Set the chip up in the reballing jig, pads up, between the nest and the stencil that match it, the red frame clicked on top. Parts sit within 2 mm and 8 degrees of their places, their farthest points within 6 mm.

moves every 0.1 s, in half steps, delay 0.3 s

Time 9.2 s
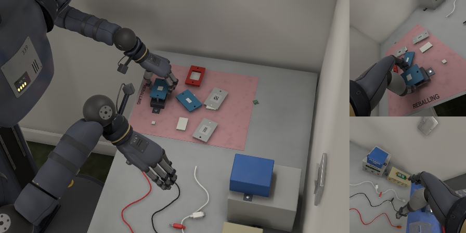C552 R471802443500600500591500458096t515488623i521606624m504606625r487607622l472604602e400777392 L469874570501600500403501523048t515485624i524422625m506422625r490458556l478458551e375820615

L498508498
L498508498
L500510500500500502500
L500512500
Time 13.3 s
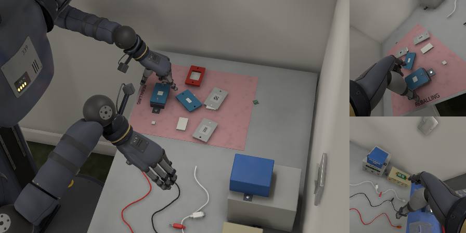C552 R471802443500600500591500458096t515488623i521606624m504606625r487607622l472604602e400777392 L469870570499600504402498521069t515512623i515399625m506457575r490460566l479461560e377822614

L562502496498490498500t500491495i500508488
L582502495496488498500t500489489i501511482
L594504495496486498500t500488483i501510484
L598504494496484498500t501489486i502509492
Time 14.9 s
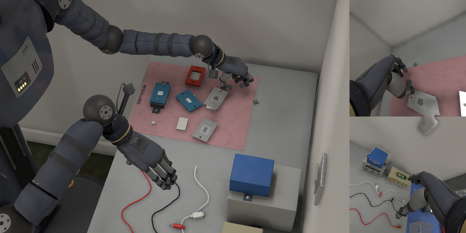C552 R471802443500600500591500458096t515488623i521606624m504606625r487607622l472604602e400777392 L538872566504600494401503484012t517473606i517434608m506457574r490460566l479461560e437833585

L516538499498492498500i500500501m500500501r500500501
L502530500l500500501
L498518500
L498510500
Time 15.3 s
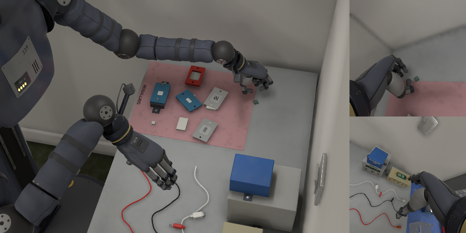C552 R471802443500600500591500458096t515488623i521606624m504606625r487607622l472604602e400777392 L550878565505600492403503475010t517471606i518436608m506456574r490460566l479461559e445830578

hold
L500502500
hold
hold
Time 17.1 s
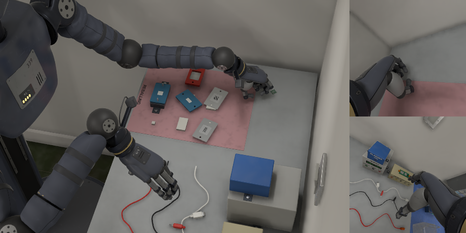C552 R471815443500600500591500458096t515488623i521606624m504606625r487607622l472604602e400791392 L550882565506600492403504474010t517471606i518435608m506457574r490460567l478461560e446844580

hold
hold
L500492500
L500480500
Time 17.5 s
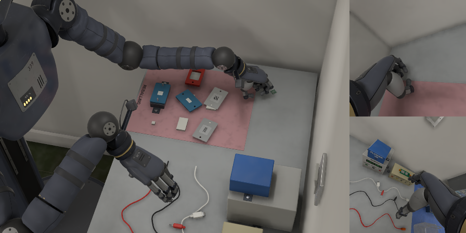C552 R471817443500600500591500458096t515488623i521606624m504606625r487607622l472604602e400792392 L550882565506600492403504474010t517471606i518435608m506457574r490460567l478461560e446844580

L508464506500492500500
L519454515500482500500
L540462532500474500500
L557482547500470500500
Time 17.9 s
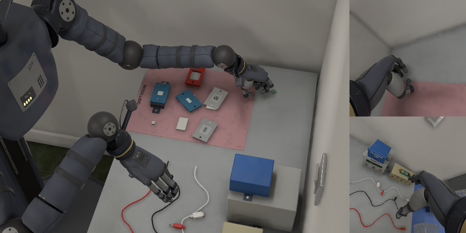C552 R471817443500600500591500458096t515488623i521606624m504606625r487607622l472604602e400792392 L551878565506600493404504472010t517471606i518435608m506457574r490460567l478461560e447843580

L559506549500470500500
L548524539500472502500
L527534522500478500500
L511536509500484500500
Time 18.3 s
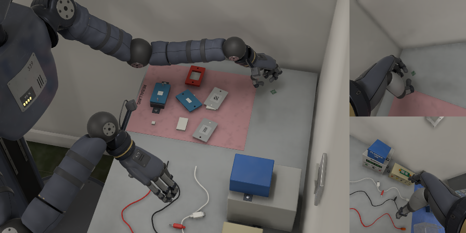C552 R471817443500600500591500458096t515488623i521606624m504606625r487607622l472604602e400792392 L561874574507600493412503453010t517471606i518435608m506457574r490460567l478461560e456836576

L502530502502490500500
L502518500502494500500
L500510498
hold
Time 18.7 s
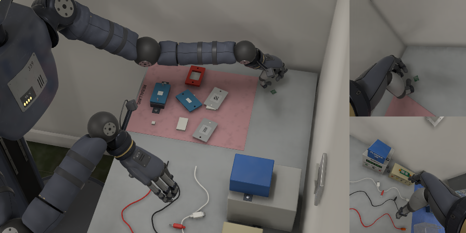C552 R471817443500600500591500458096t515488623i521606624m504606625r487607622l472604602e400792392 L565880577507600494418503442010t517471606i518435608m506457574r490460567l478461560e461833573

L498502500
hold
L500500500
hold
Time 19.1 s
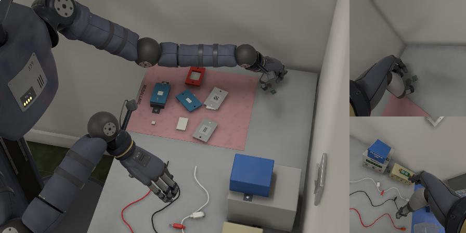C552 R471817443500600500591500458096t515488623i521606624m504606625r487607622l472604602e400792392 L565882577507600495419503442010t517471606i518435608m506457574r490460567l478461560e461833572

hold
L500502498500502500500
L502508496500504500500
L502516492500508500500
L503520488500512498500
L502522492500510500500
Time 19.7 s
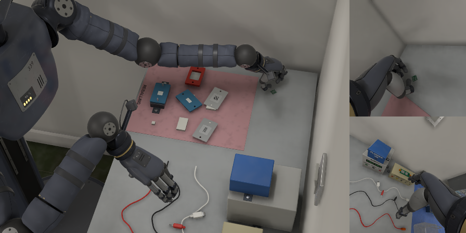C552 R471817443500600500591500458096t515488623i521606624m504606625r487607622l472604602e400792392 L566883576507600495418503443010t517471606i518435608m506457574r490460567l478461560e461833572

L502520496500506500500
L502514498
L500508498
L500504500
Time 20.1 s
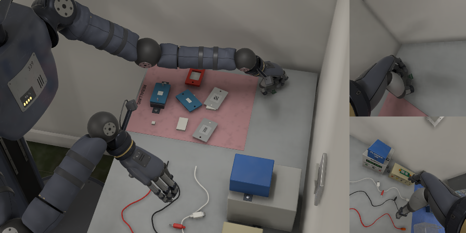C552 R471817443500600500591500458096t515488623i521606624m504606625r487607622l472604602e400792392 L566887575507600494414503448010t517471606i518435608m506457574r490460567l478461560e461833571

hold
L500502500i500500499
hold
hold
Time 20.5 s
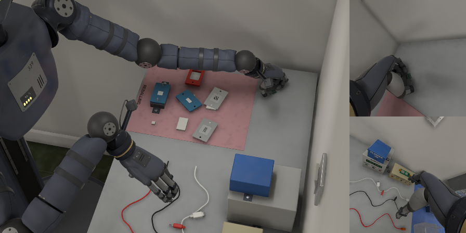C552 R471817443500600500591500458096t515488623i521606624m504606625r487607622l472604602e400792392 L566888574507600494414503448010t517471606i518435608m506457574r490460567l478461560e461832571

hold
hold
Lt501500501
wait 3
Lt500496500i500504500
Lt500495500
Li501505500
Li501505500
Lt500503500i500501500
Lt500500499i500502498m500500499r500500498l501500499
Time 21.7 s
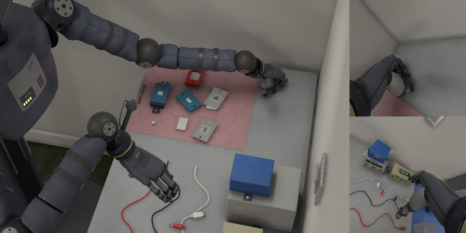C552 R471817443500600500591500458096t515488623i521606624m504606625r487607622l472604602e400792392 L566888574507600494414503448004t518467606i518439608m506457574r490460567l478461560e461832571

Lt500497498i500504497m500500497r500500497l501500497
Lt500497499
Lt501496499i501505499m500500497r500500497l501500497
Li501505498m500500497r500500497l501500497
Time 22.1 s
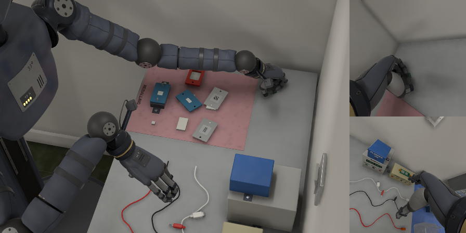C552 R471817443500600500591500458096t515488623i521606624m504606625r487607622l472604602e400792392 L566888574507600494414503448005t518468606i518440607m506456573r490460565l479461559e461832571

Lm500500497r500500497
L500498500m500500497r500500497l500500498
L500490500
L500478500t500496498m500500497r500499497l500500498
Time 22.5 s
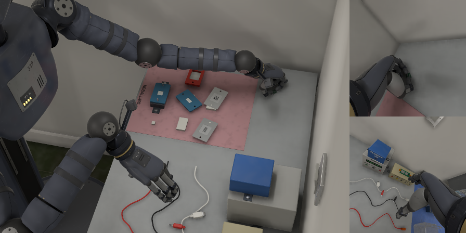C552 R471817443500600500591500458096t515488623i521606624m504606625r487607622l472604602e400792392 L566888574507600494414503448004t518467606i518440608m506456569r490460561l479461555e461832571

L498454502
L492436500500502500500m500500497r500499498l500499498
L466434500500510500500
L434448498500518502500m500499498r499499499
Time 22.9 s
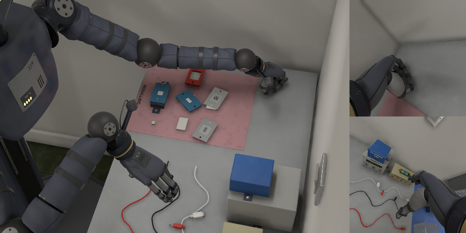C552 R471817443500600500591500458096t515488623i521606624m504606625r487607622l472604602e400792392 L566881575507600494414503448004t518468606i518440608m506456566r490459558l479461553e461833572

L412470497500522502500
L402488498498524502500m500499499r500499499l500499499
L398500498498524502500
L398502496500522502500
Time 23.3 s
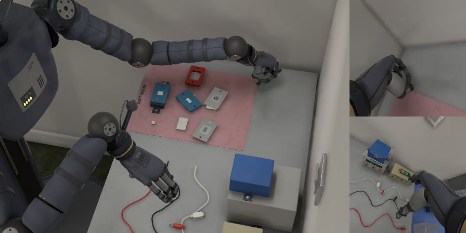C552 R471817443500600500591500458096t515488623i521606624m504606625r487607622l472604602e400792392 L554872574506600494409503458005t518468606i518440608m506456563r490459557l479460552e450841580

L396502496500522502500r499499499l500499500
L396502496498524502500
L398502498498524502500
L398500498500524502500
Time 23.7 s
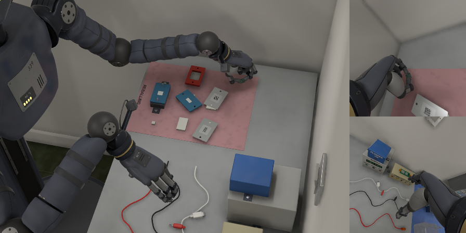C552 R471817443500600500591500458096t515488623i521606624m504606625r487607622l472604602e400792392 L532872573505600493404503473005t518468606i518440608m506455563r490458556l478458551e432849590

L398502496500524502500
L398502496500522502500
L398502496498522502500e408486541
L398500496498524502500
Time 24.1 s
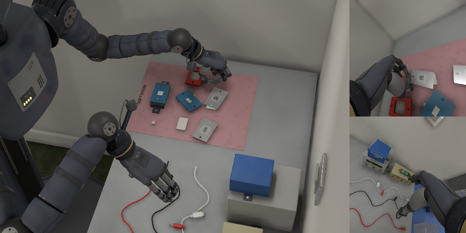C552 R471817443500600500591500458096t515488623i521606624m504606625r487607622l472604602e400792392 L511872573503600492400502491005t518468606i518440608m506455563r489457556l478458551e413850599

R500498500 L398500498500524502500
L400502498500522502500
L406504495500520502500
L416508497500518502500
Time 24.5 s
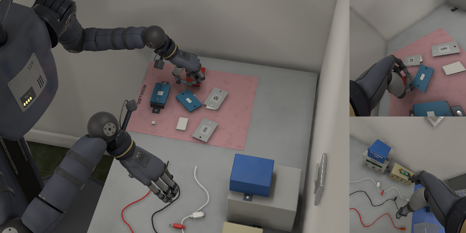C552 R471817443500600500591500458096t515488623i521606624m504606625r487607622l472604602e400792392 L489872572501600492400502507005t518468606i518440608m506455563r489457556l478458551e392846607

L440516497500514502500
L462526498498510502500
L482526499
L494520500
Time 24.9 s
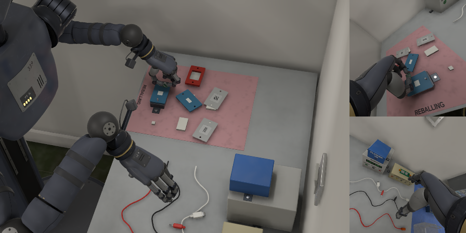C552 R470817443500600500591500458096t515488623i521606624m504606625r487607622l472604602e400792392 L471874571499600492402501520005t518468606i518440608m506455563r489457556l478458551e375840610

L500512500
hold
hold
hold
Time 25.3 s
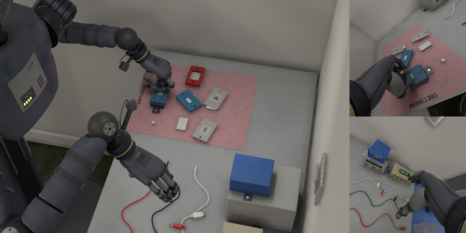C552 R471817443500600500591500458096t515488623i521606624m504606625r487607622l472604602e400792392 L469878571498600491403500522005t518468606i518440608m506455563r489457556l478458551e372839609

L502506500500502500500
L504510498500504500500t499496497i501504498
L504512498500504500500
L502512498
L500510498
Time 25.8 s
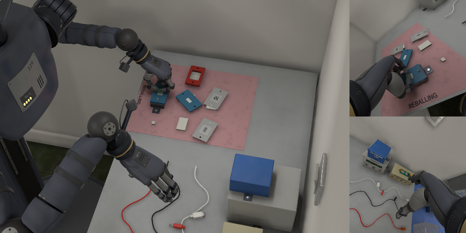C552 R471817443500600500591500458096t515488623i521606624m504606625r487607622l472604602e400792392 L469880571498600492403500524005t518467606i518440608m506455563r489457556l478458551e372839610

L500508498
L500504500
Lt500497498i500503499
Lt500499500i500501500
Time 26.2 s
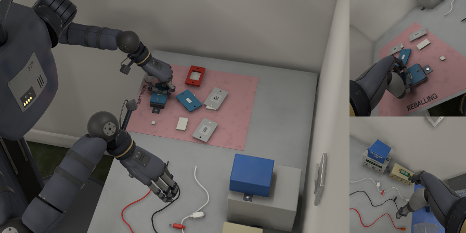C552 R471817443500600500591500458096t515488623i521606624m504606625r487607622l472604602e400792392 L469881570498600492403500525005t517467606i519439608m506455563r489457556l478458551e373839609

Lt500501500i500499500
Lt500502500i500498500
L500500500t500503500i500497500
hold
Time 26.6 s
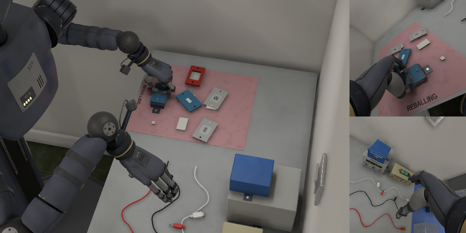C552 R471817443500600500591500458096t515488623i521606624m504606625r487607622l472604602e400792392 L469882571498600491403500525005t517467606i519439608m506455563r489457556l478458551e372839609

L500500500
Li500498501
L500498500
L500482500
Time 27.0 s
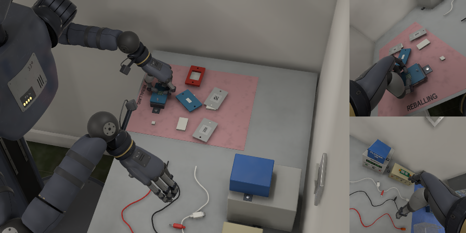C552 R471817443500600500591500458096t515488623i521606624m504606625r487607622l472604602e400792392 L469882571498600492403500525009t517470606i519437607m506455563r489457556l478458551e372839609

L500462500
L500446500i499500500m500501505r500501502l500500502
L500442500m500500506r500502506l501502505
L500462500m500500506r500501505l501504505
L500486500m500500506l501502505
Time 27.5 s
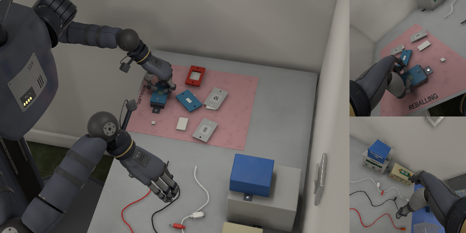C552 R471817443500600500591500458096t515488623i521606624m504606625r487607622l472604602e400792392 L469876571498600491403500524010t517470606i519435608m506455563r489457556l478458551e374838611

Lm500501505r501502503l500500503
Lr501502503l500500503
Lm500500501r500500501l501500501
Lt501503504i499496505m500500504
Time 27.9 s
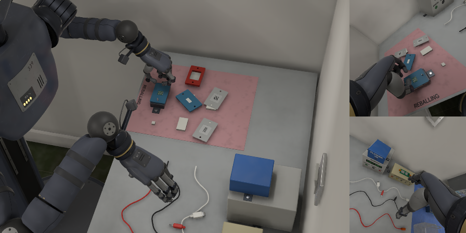C552 R471817443500600500591500458096t515488623i521606624m504606625r487607622l472604602e400792392 L469870571498600492403500525009t517470606i518435608m506456571r490459561l478461557e375837613

Lt501514514i499484514m499498519r500499500
Lt500528518i501470517m498478543r500500502
Lt500532512i503467509m500445545l500500501
Lt498526503m501447529r500500502
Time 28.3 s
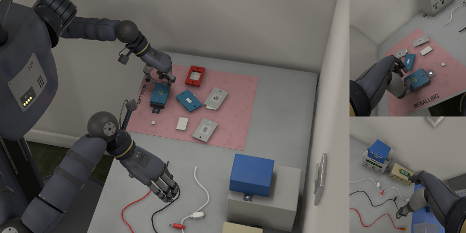C552 R471817443500600500591500458096t515488623i521606624m504606625r487607622l472604602e400792392 L469870571498600492403500525023t518479616i516424620m506457587r490460563l479461559e375837613

Lt498514499i506491499m502464509
Lt498507499i505496499m501482500
Lt498504500
hold
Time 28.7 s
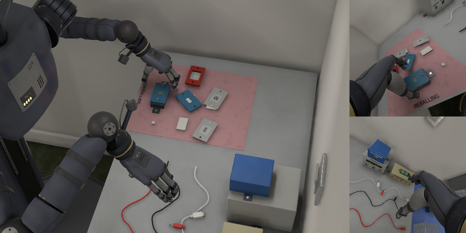C552 R471817443500600500591500458096t515488623i521606624m504606625r487607622l472604602e400792392 L469870571498600492403500525094t517508624i520396625m506403626r490460566l479461559e375837613

Lt500501500m500499500
L504500500500502500500t500488501i500511501m500508500
L512498499i500516501m500512500
L528498498502504500500t500486501i500514501m500512500
